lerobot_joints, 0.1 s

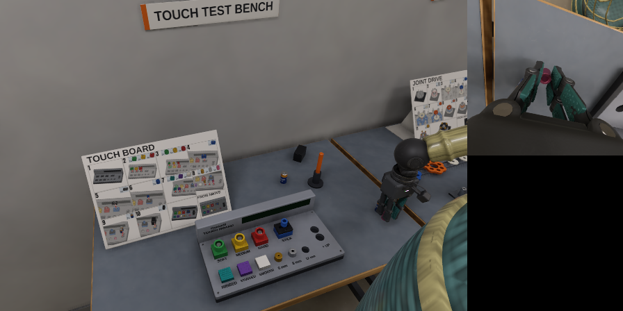R joints 121 66 31 128 -100 -60 56, 526 -366 76, 0 -2 -100, -4 100 -2, 17. Torso joints 742. Base. Camera 52 279 799, 76 -22 -61, -29 -96 -1
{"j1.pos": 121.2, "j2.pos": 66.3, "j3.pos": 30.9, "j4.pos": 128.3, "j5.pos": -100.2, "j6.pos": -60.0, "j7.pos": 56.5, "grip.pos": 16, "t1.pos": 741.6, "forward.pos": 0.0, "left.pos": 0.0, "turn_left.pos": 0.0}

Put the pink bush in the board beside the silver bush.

{"j1.pos": 118.6, "j2.pos": 60.5, "j3.pos": 34.1, "j4.pos": 130.6, "j5.pos": -99.9, "j6.pos": -58.8, "j7.pos": 64.0, "grip.pos": 0, "t1.pos": 742.0, "forward.pos": 0.0, "left.pos": 0.0, "turn_left.pos": 0.0}
